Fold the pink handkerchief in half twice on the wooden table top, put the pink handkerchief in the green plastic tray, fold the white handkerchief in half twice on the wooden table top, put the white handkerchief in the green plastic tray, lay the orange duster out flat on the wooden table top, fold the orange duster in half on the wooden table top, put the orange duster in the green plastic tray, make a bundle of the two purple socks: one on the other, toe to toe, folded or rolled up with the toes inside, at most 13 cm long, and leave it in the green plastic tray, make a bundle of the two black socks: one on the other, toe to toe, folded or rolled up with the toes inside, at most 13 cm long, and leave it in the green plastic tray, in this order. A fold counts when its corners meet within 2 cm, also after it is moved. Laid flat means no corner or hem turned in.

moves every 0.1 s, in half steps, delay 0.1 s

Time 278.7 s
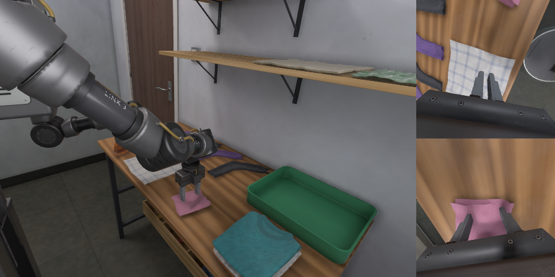C525 R489645426501600500573499568060e476560365 L444620460528595516429531437010e356586440

R483500477500462502500
R481502479500462502500
R483502479500464500500
R483500479500466500500
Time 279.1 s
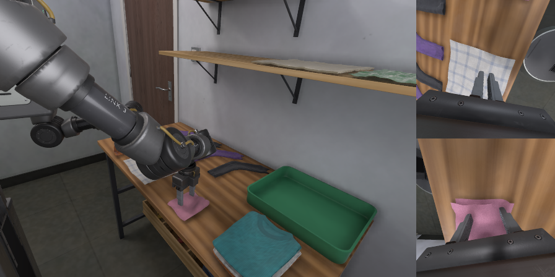C525 R485645421500600500552500585060e477561360 L444620460528595516429531437010e356586440

R483500479498468500500
R485500479498470500500
R485500481500470500500
R487500481500472500500
